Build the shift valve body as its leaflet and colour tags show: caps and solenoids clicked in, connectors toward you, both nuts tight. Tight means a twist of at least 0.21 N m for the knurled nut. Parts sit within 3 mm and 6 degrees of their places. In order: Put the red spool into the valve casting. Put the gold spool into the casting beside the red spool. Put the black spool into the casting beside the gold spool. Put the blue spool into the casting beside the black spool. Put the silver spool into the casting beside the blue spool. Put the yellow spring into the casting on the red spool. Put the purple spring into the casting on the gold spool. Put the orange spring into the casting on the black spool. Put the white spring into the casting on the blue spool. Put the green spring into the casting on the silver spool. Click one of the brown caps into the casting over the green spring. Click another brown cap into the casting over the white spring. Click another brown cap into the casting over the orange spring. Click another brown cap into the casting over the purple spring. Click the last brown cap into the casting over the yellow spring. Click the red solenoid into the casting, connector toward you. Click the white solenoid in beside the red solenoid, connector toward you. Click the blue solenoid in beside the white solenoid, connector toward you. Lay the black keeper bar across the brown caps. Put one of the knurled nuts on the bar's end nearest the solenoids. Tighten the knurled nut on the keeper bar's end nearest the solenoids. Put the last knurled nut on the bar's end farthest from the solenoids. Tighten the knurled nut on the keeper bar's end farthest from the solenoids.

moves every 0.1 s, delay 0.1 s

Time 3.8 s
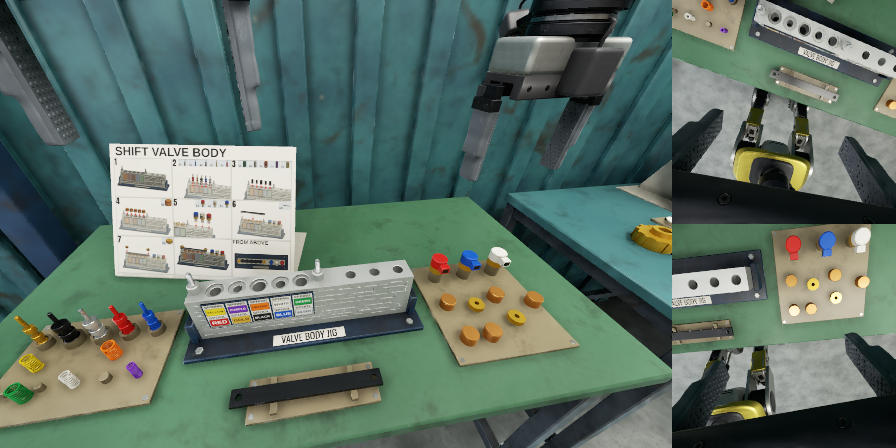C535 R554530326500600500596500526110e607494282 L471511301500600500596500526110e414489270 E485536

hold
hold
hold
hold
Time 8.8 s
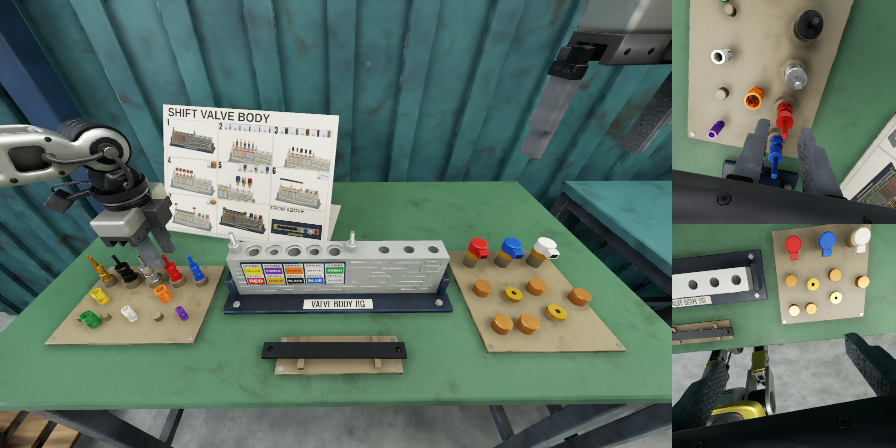C540 R565529320500600500599500515110e613492269 L419589335500600500498500600013e387520272 E492540

hold
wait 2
L500493500
L500485500
L501476500e500488496
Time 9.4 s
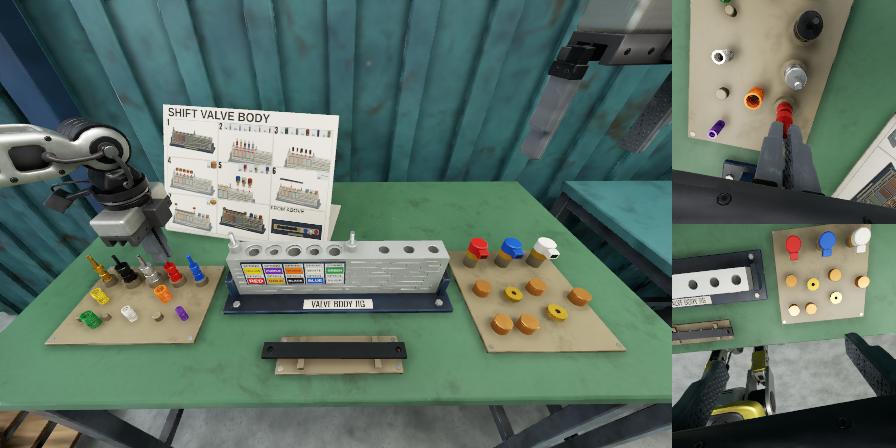C540 R565529320500600500599500515110e613492269 L419587335500600500498500600005e387518272 E492540

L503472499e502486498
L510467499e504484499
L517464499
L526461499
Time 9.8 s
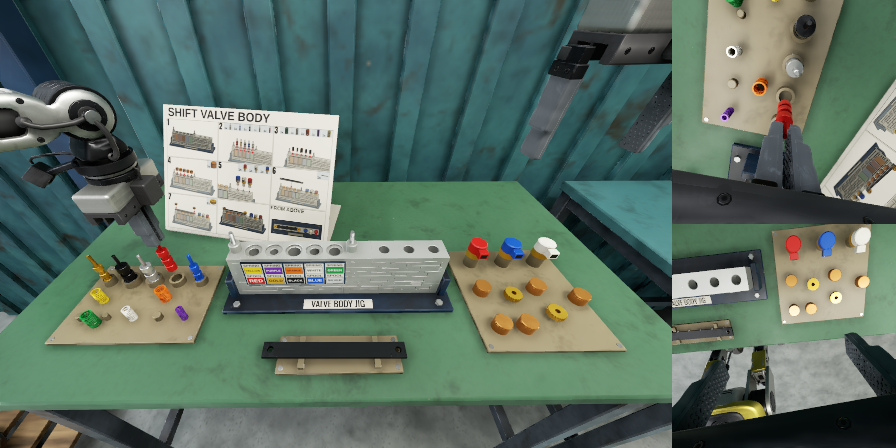C540 R565529320500600500599500515110e613492269 L421576335500600500498500600005e388513271 E492540

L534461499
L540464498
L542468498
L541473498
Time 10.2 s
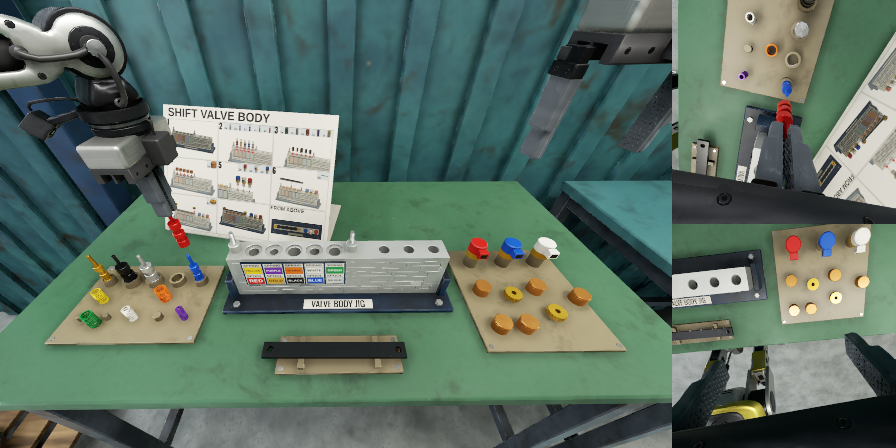C540 R565529320500600500599500515110e613492269 L435560335500600500498500600005e394506275 E492540

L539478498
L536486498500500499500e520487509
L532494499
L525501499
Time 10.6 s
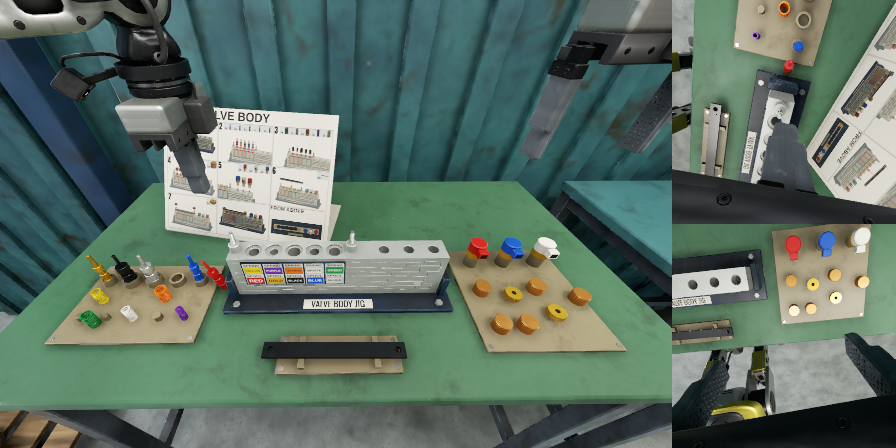C540 R565529320500600500599500515110e613492269 L452550334500600500498500600000e404500280 E492540

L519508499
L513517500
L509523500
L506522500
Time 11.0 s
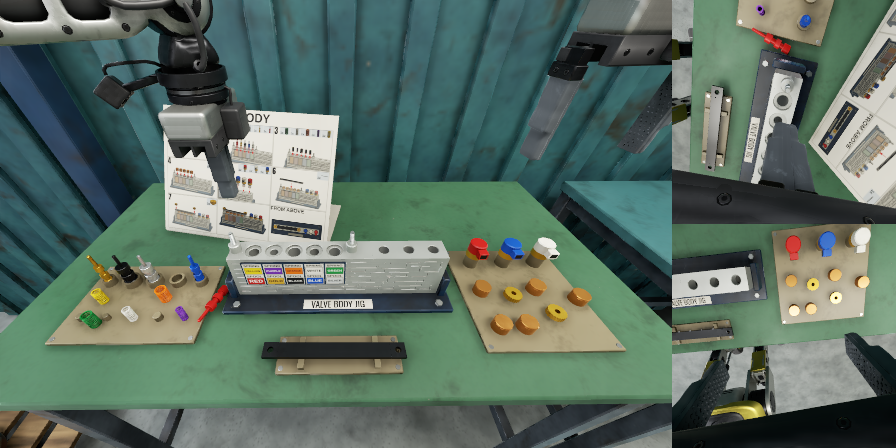C540 R565529320500600500599500515110e613492269 L461553334500600500498500600000e408500284 E492540

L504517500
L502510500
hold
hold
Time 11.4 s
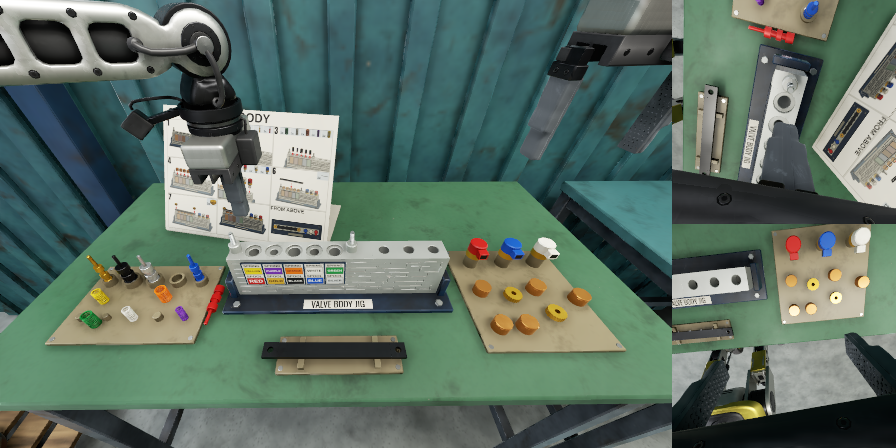C540 R565529320500600500599500515110e613492269 L463561334500600500498500600000e409503286 E492540

hold
L497496497501504501514
L493493494502508502500
L487494489504514503500
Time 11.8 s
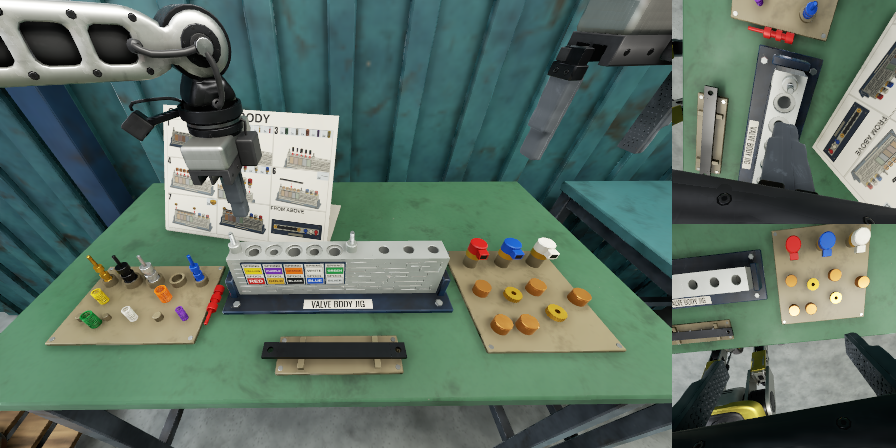C540 R565529320500600500599500515110e613492269 L462560333499600501502499600014e407502284 E492540

L481498484505521504500
L475499479506527506500
L471499475507531508500e470498472
L471500475507532508500e470500470
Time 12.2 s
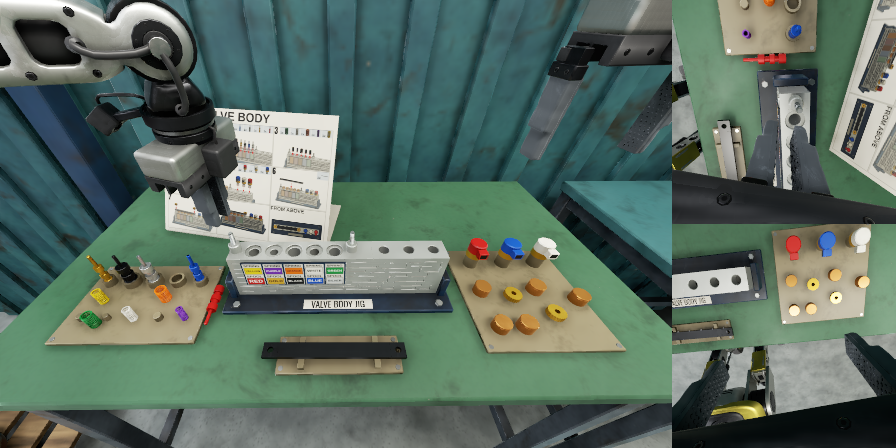C540 R565529320500600500599500515110e613492269 L453559325494599510535492593014e396502275 E492540

L473501477506530507500
L478506481505527506500
L483513486505524506500
L490521492505523506500
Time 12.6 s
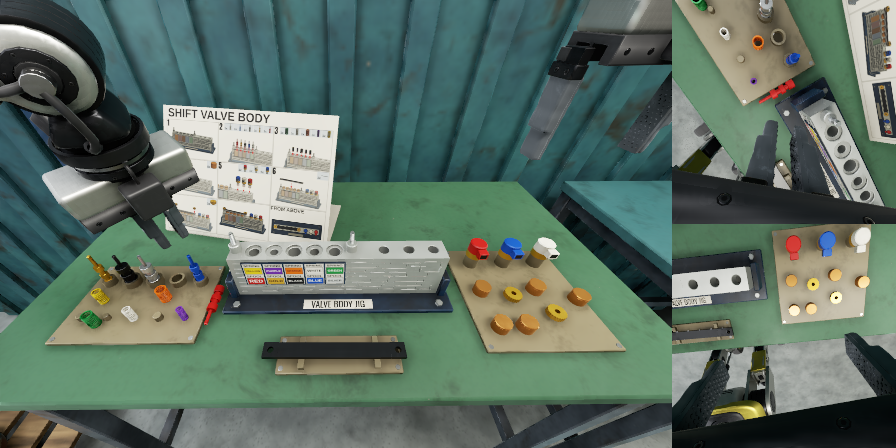C540 R565529320500600500599500515110e613492269 L443560317491597522569490572014e387504266 E492540

L496526498505524506500
R500500500 L500530501505526506500
L501532502505527506500e495513497
L501533502506527506500
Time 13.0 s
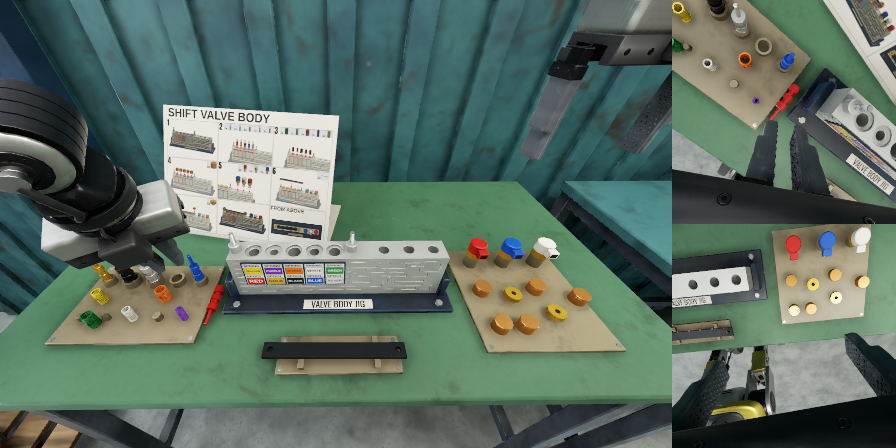C540 R565529320500600500599500514110e613492269 L441572315494594534593493536014e381512261 E492540

L501533502506526506500
L501533501504519505500
L501533500503511503500
L501533500
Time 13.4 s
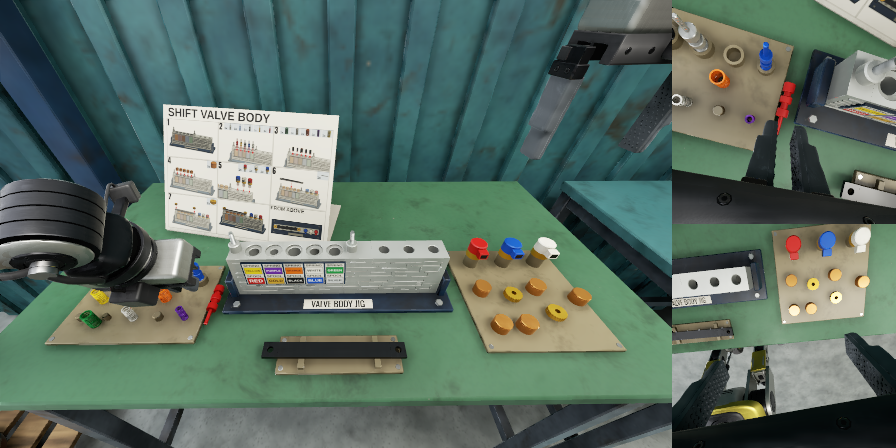C540 R565529320500600500599500515110e613492269 L441585316498591541600499505014e380518260 E492540

L500532500500501500500
L499526500
L500519500
L500510500
